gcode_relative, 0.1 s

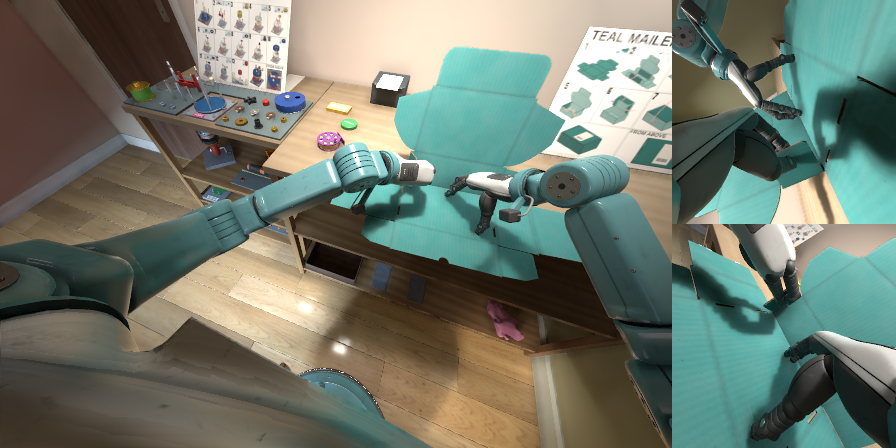R 621 -114 815, 3 2 -100, 77 64 4, 96, tips 15 -13 122, 21 106 124, 4 108 126. L 649 26 859, 81 4 -58, -16 97 -16, 0, tips 14 -39 123, 19 -50 125, 4 -53 125. Base. Camera 186 30 1230, 54 23 -81, 40 -92 0

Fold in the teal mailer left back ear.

T1 G91 G1 X0.0 Y0.0 Z0.0 A0.0 B0.0 C0.0 S89.4
T1 M100 (thumb) -1.0 -0.2 -0.1
T2 G91 G1 X-1.4 Y-1.0 Z-1.6 A-1.4 B3.0 C1.5 S0.5
T2 M100 (thumb) -1.0 2.0 1.0
T2 M100 (index) 0.0 -1.1 1.1
T2 M100 (middle) 0.0 -1.0 0.0
